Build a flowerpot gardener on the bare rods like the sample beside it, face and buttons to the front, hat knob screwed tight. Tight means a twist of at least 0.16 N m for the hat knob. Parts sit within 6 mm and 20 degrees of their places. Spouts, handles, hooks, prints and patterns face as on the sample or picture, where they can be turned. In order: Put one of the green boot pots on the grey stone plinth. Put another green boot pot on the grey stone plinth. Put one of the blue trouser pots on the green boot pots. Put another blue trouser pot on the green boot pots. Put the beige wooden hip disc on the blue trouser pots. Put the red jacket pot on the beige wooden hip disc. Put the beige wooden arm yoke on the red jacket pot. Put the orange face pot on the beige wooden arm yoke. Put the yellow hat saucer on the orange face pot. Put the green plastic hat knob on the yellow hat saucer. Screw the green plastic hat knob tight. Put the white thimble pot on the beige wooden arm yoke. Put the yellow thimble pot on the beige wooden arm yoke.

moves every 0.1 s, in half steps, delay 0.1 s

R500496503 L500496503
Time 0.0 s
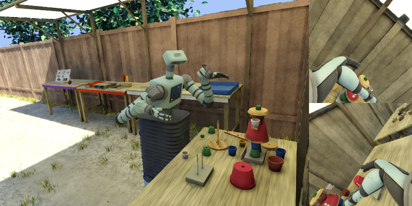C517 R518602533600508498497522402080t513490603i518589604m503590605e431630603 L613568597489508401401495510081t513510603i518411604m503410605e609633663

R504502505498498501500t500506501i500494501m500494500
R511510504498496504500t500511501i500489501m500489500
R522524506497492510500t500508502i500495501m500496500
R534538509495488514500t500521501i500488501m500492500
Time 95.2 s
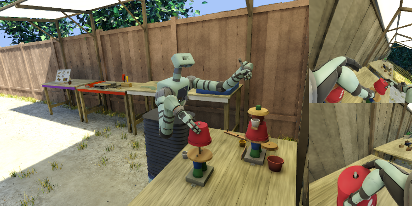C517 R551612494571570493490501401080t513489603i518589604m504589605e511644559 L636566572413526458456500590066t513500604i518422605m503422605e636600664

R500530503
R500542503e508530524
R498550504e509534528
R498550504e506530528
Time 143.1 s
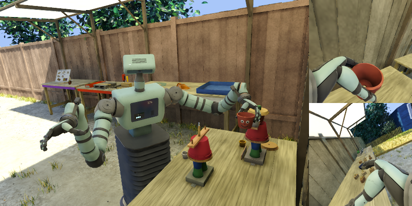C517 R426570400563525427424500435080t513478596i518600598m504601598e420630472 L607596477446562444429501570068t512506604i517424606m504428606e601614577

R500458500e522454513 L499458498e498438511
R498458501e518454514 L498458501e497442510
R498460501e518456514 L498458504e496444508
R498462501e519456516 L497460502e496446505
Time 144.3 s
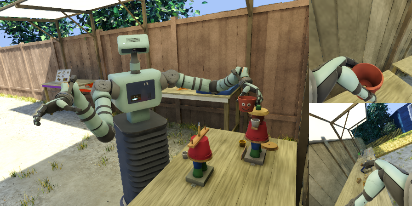C517 R426551399563526427424500435080t513478596i518600598m504601598e435603480 L607577477445562444429500570068t512506604i517424606m504428606e600581584

hold
L497492502 B499500499
B495505491
B488513478
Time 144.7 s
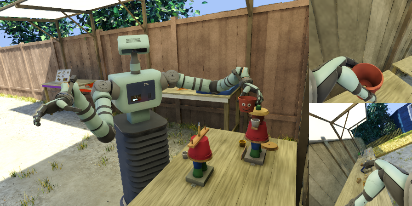C517 R426551399563526427424500435080t513478596i518600598m504601598e435603481 L607576476445562444429500570068t512506604i517424606m504428606e600581584

L500494507500500500500 B480521462
B473528449
L504494515 B468535439
B464539433
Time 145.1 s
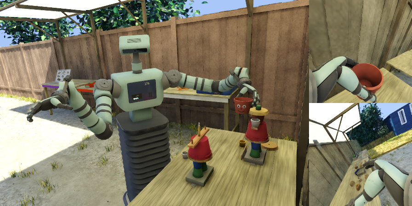C517 R408551419553526419416500445080t513478596i518600598m504601598e427603502 L598576472438563452439500579068t512506604i517424606m504428606e606580580

R504496502 B464539431
B465538433
B468534440
B474528450
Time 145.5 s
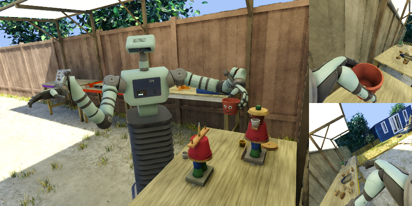C517 R389550452537526411408500461080t513478596i518600598m504601598e423603526 L585576470431562464454500589068t512506604i517424606m504428606e611581573

B481521463
B488512478
hold
hold
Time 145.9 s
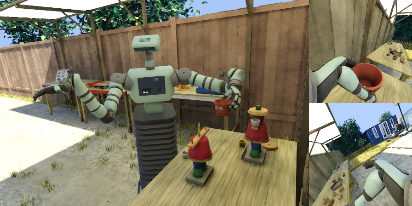C517 R380550475526526407404499473080t513478596i518600598m504601598e421603544 L577576469427562473465500594068t512506604i517424606m504428606e614581568

hold
hold
hold
hold
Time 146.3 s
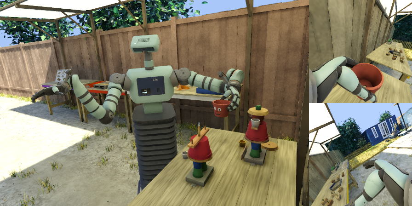C517 R379551473527526407404500472080t513478596i518600598m504601598e421603543 L576576468427563473465500594068t512506604i517424606m504428606e614580569

hold
hold
hold
hold
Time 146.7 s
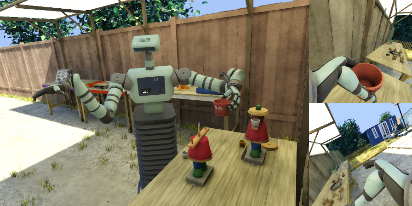C517 R379550474526526407404500472080t513478596i518600598m504601598e421603543 L577576469427562472465500594068t512506604i517424606m504428606e614581569

L496496505500504500500
L494494509500508500500
L490494513499516498500
L485494516499522498500
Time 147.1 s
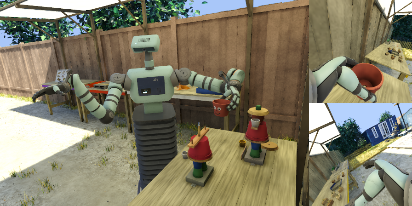C517 R379550474527526407404500472080t513478596i518600598m504601598e421603543 L576576469426562475468500595068t512506604i517424606m504428606e614581569

L481494519500528500500
L478492521500534500500
L475494523499536498500
L472498523499538498500
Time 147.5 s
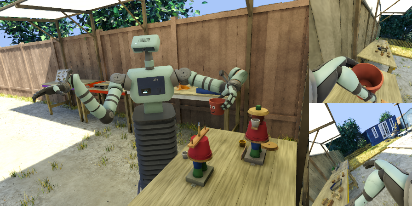C517 R379550474526526407404500472080t513478596i518600598m504601598e421603543 L572576473423563490488500599068t512506604i517424606m504428606e613581567

L473498525499538498500
L473502525500538500500
L474504522500538500500
L472506523499538498500
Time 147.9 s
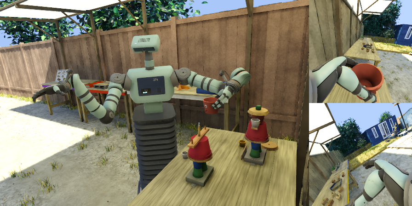C517 R379550474526526407404500472080t513478596i518600598m504601598e421603543 L566576478424563512517501599068t512506604i517424606m504428606e610581562

L473510525499536498500
L473516525499536498500
L472518523499538498500
L471522524500538500500
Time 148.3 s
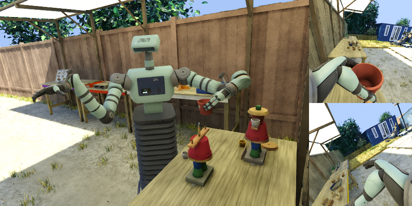C517 R379550474526526407404500473080t513478596i518600598m504601598e421603543 L560580484432564535547502588068t512506604i517424606m504428606e604581556

L472522523500536500500
L474524522499534498500
L478524521497530500500
L481524519498524501500
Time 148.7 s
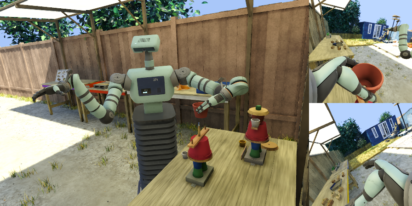C517 R379551474526526407404500473080t513478596i518600598m504601598e422603543 L554586489444565551569502572068t512506604i517424606m504428606e599582552

L487524512500516500500
L495522506
L498512504
hold
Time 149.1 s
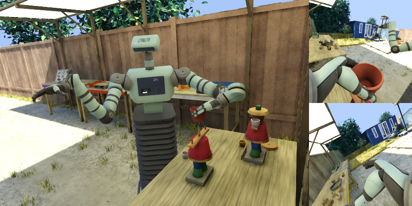C517 R379551474527526407404500472080t513478596i518600598m504601598e421603543 L553592491449565556576503566068t512506604i517424606m504428606e597584551

hold
hold
L501500504
L504504505502500499500
L504510505
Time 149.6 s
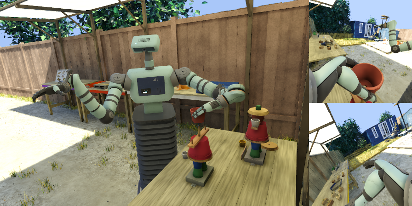C517 R379550474527526407404500472080t513478596i518600598m504601598e421603543 L553592491449565556575503566068t512506604i517424606m504428606e598584551

L501514504
L500516503
L500518503
L500520503
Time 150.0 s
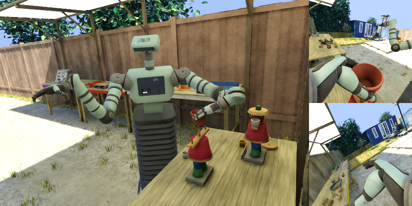C517 R379550474527526407404500472080t513478596i518600598m504601598e421603543 L553596492449565557575502566068t512506604i517424606m504428606e597587552

L500520503
L500528503
L500538503
L500546503
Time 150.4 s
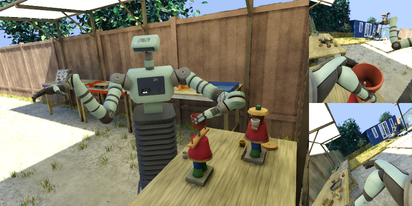C517 R379550474527526407404500472080t513478596i518600598m504601598e421603543 L553603492449565557575502566068t512506604i517424606m504428606e596590553

L500548503
L500538503499500498500
L498524504
L500510503
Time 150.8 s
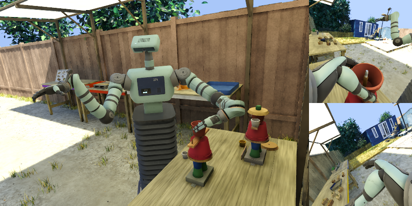C517 R379550474527526407404500472080t513478596i518600598m504601598e421603543 L553613492449565557576502566068t512506604i517424606m504428606e595594554

hold
hold
hold
Lt500491502i501503501m500509499
Lt500497501i500501500m500503500
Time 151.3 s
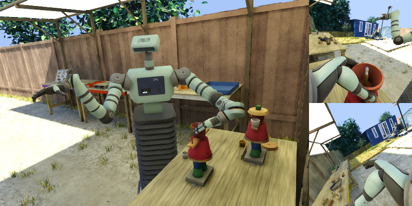C517 R379551474527526407404500472080t513478596i518600598m504601598e421603543 L553613492449565557576502566070t512507604i518423606m504427606e595594553

Lt500501500i499500500m500499500
Li500499500m500499500
Lt499500500i500498500m500498500
Lt499500500i500498500m500498500
Lt500503499i500494500m500493500
Lt500510495i500487497m500483498
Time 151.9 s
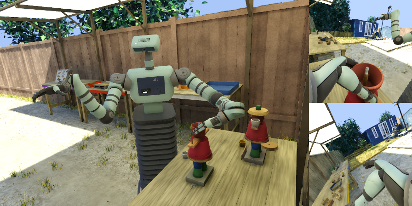C517 R379550474527526407404500472080t513478596i518600598m504601598e421603543 L553613492450565557576501566076t512510603i517420606m504424606e595594553

Lt500512493i500486495
Lt500506496i500493497
Lt502499500i500498499m500496499
Lt501495503
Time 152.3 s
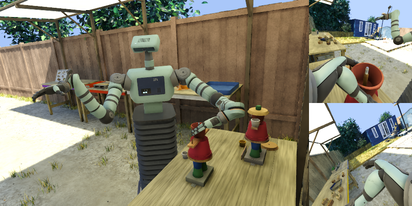C517 R379550474527526407404500472080t513478596i518600598m504601598e421603543 L553614492450565557576501566081t512520598i517408603m504408604e595594553

Lt500494503
Lt500497502
Lt500498501
hold
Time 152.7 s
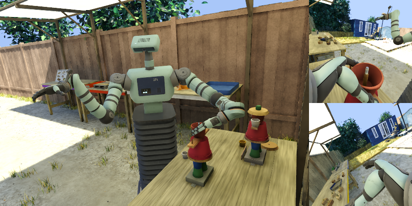C517 R379550474527526407404500472080t513478596i518600598m504601598e421603543 L553613492450565557576501566081t513515601i517410604m504407604e595594553

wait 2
L502488499t500505497i500493496m500496497
L506474495t501510494i500488492m500490493
L513460490t498513492i500484489m500487491
L523448491500498500500t498511492i500486489m500488491
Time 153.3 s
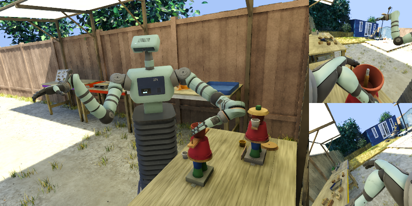C517 R379550474527526407404500472080t513478596i518600598m504601598e421603543 L554611491449565557576502566081t513518600i517404601m504403601e595592553

L543448508497492500500t500507494i500492493
L561454529496486498500t501504496
L574468550496482495500e562506564
L582480564496478495500
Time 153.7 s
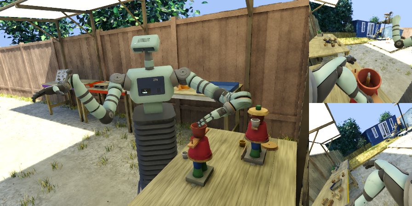C517 R379551473527526407404500472080t513478596i518600598m504601598e421603543 L565600493446567551570502571081t513530591i517392591m504391592e605588560

L584486570496476495500
L584488570496476495500
L582488571496478495500
L582486571496478495500
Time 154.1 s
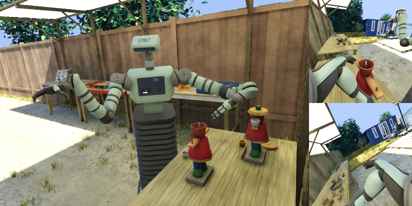C517 R379550474527526407404500472080t513478596i518600598m504601598e421603543 L583598508441571538556502583081t513530591i517391591m504391592e619588582

L581488569498476494500e534486589
L582488571498476494500e525488588
L584488570498478494500e519486586
L584488570500478493500e513486578
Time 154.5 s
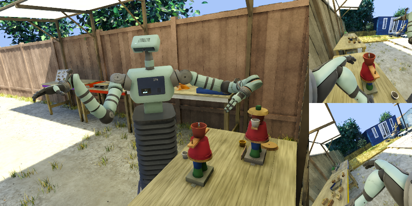C517 R379550474527526407404500472080t513478596i518600598m504601598e421603543 L599596521438574527542502591081t513530591i517391591m504391592e624585598

L581488569500476493500
L581488569500476493500
L582488571500478493500
L582488571500478493500
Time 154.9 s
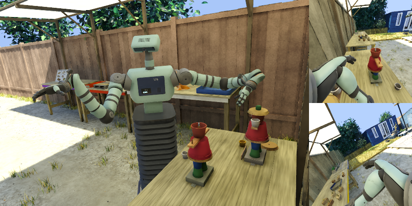C517 R379550474527526407404500472080t513478596i518600598m504601598e421603544 L617594535439578515525501597081t513530591i517391591m504391592e626583615

L584494570500474493500
L584500567500472493500
L585512564501470492500
L582524561502468489500
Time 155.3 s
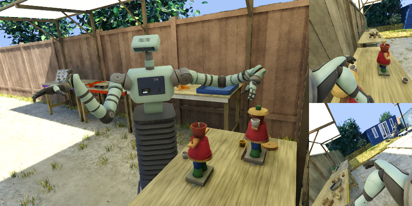C517 R379550474527526407404500472080t513478596i518600598m504601598e421603544 L635593549441581502506501600081t513530591i517391591m504391592e624582628

L578538552502466489500
L571550542503464490500e481540519
L561562532503464490500
L554570522503464490500
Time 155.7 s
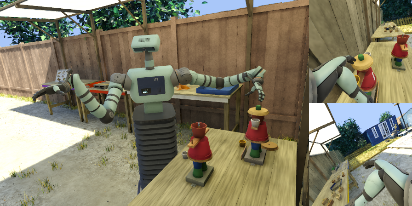C517 R379550474527526407404500472080t513478596i518600598m504601598e421603544 L653601560448585489481501598081t513530591i517391591m504391592e621587634

L546578515503464490500
L540586510504464492500
L535594504506462491500
L534598499506462491500
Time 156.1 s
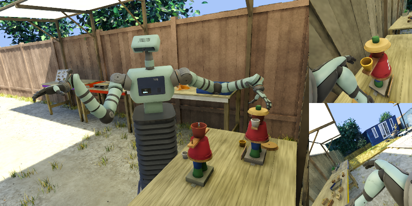C517 R379550474527526407404500472080t513478596i518600598m504601598e421603543 L664617563458588479456501590081t513530591i517391591m504391592e616597635

L532598496506464491500
L529600496507464492500e468554477
L529600496507464492500
L529600496507464492500
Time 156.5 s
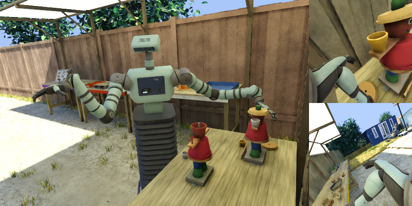C517 R379550474526526407404500472080t513478596i518600598m504601598e421603543 L673641561471592472431500572081t513530591i517391591m504391592e609610630

L529598496507464492500
L526594495508466494500
L522582496506470495500
L516568495505476496500
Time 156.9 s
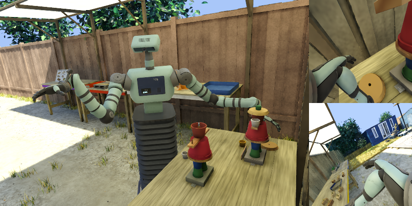C517 R379550474526526407404500472080t513478596i518600598m504601598e421603543 L680661560482594471415500552081t513530591i517391591m504391592e606616623

L510548497506482498500
L504530499504488499500
L500514500
hold
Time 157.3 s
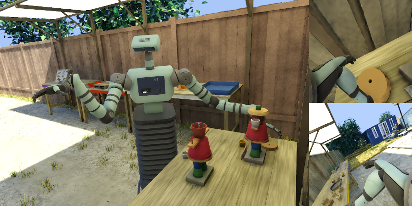C517 R379550474527526407404500472080t513478596i518600598m504601598e421603543 L683671560486595472409500542081t513530591i517391591m504391592e605617619

hold
hold
hold
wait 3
L497508500
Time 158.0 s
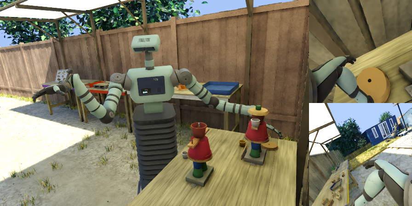C517 R379550474526526407404500472080t513478596i518600598m504601598e421603543 L683671559487595472409500542081t513530591i517391591m504391592e605617618

L496520495
L495532494
L495540494
L496536495
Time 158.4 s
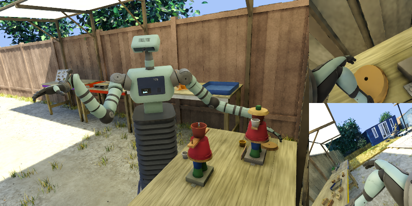C517 R379550474527526407404500472080t513478596i518600598m504601598e421603543 L682677558487595472409499542081t513530591i517391591m504391592e605618616

L496524495500498497500
L497512500
hold
hold
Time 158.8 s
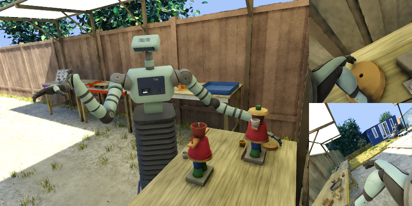C517 R379550474526526407404500472080t513478596i518600598m504601598e421603543 L682683557488595472409500541081t513530591i517391591m504391592e605618612

hold
Lt500495504i500504504m500504504
hold
Li500505504m500505504
Li500507505m500506504
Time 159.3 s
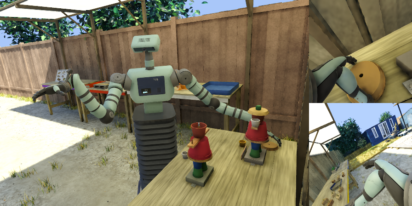C517 R379550474526526407404500472080t513478596i518600598m504601598e421603543 L682683557488595472409500541081t513526594i517395594m504395596e605618612

Li500507505m500506504
Lt500499501i500506504m500505504
Lt500497502i500507504m500505503
Lt500497502i501507503m500505503
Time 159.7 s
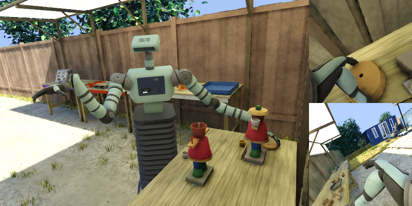C517 R379550474526526407404500472080t513478596i518600598m504601598e421603543 L682683557488595472409500541081t513524595i517402599m504400600e605618612

Lt500496502i501506503m500501500
Lt500496503i500504503
Lt500496503
Lt500496502i500498499
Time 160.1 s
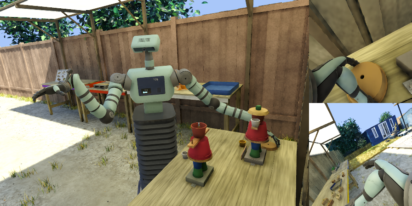C517 R379550474526526407404500472080t513478596i518600598m504601598e421603543 L682683557488595472409500541081t513519599i518408603m504402600e605618612

Li500500499
Li500506502m500502501
Lt500493502i500511504m500503501
Lt500490503i499513504m500504501
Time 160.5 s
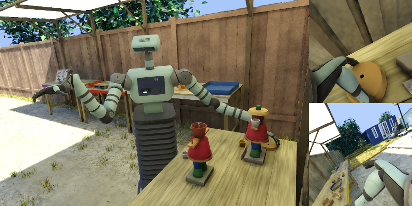C517 R379550474526526407404500472080t513478596i518600598m504601598e421603543 L682683557488595472409500541081t513517600i518408602m504403601e605618612

L498490501
L498480501498502501500t499489503i499512504m500504501
L498462504498504501500
L496444508498508501500t500490503i500513504
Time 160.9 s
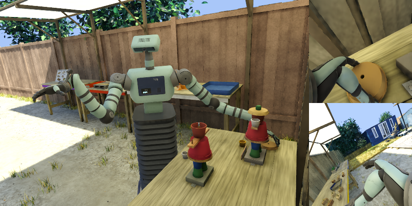C517 R379550474526526407404500472080t513478596i518600598m504601598e421603543 L682680557487595472409500542081t513515600i518408603m504405601e605618613

L492424513496516501500
L489406518492526503500
L487396522492534506500e517476540
L488392524492536506500
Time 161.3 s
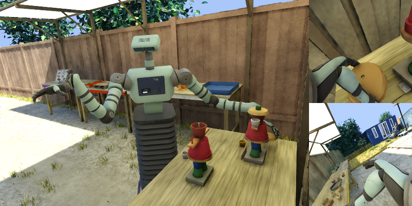C517 R379550474526526407404500472080t513478596i518600598m504601598e421603543 L680660561480594471418500558081t513516601i518409604m504405601e607615624

L487392522492536506500
L487390522492538506500
L487388522493538508500
L487388522494538509500
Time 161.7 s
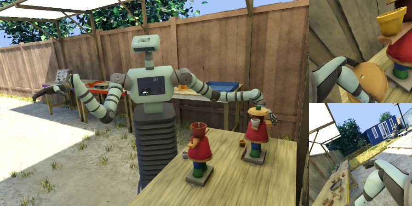C517 R379550474526526407404500472080t513478596i518600598m504601598e421603543 L676638565468591474437501578081t513516601i518409603m504405601e613605630

L485390524494538509500
L485390524494536509500
L487388522494536509500
L487388522494536509500
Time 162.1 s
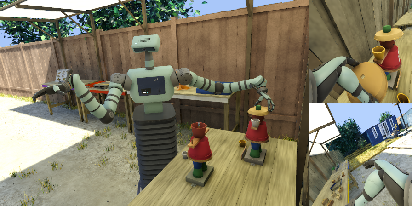C517 R379550474527526407404500472080t513478596i518600598m504601598e421603543 L674617570458588480457500591081t513516601i518409603m504405601e619595632

L474394515496536508500
L456402501498532507500
L437422482499524506500
L419454461500514500500t500491502i498513504m500503501e494510515
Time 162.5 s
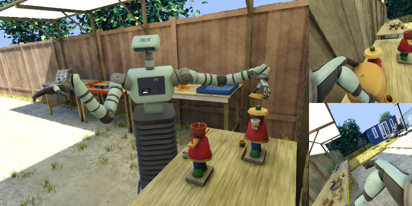C517 R379550474526526407404500473080t513478596i518600598m504601598e421603543 L664595570449586490482501598081t513516601i518409603m504405601e624579632

L409478448
L407490442499500498500
L407496442500496497500t499492502i499512504
L407498442499496496500
